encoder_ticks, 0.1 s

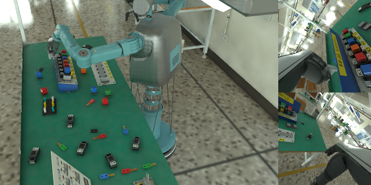R joints 41 102 -27 130 80 -60 40, 408 -391 1075, 0 0 -100, 100 0 0, 96, tips 15 -12 123, 21 106 124, 4 106 125. L joints 84 59 -62 92 61 -74 11, 597 380 1064, 7 25 -97, -97 26 0, 11, tips 15 -34 124, 20 -60 125, 4 -60 125. Torso joints 309. Base. Camera -700 1612 1993, 37 -72 -59, -88 -47 3
2520,3214,1744,3531,2961,1369,2507,96,15,-12,123,21,106,124,4,106,125,2999,2717,1343,3097,2743,1211,2168,11,15,-34,124,20,-60,125,4,-60,125,309,0,0,2048

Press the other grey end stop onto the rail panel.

2521,3216,1743,3532,2962,1370,2507,96,15,-12,123,21,106,124,4,106,125,2999,2719,1344,3101,2742,1211,2170,0,17,-50,118,20,-48,121,4,-56,123,309,-22,-36,1971
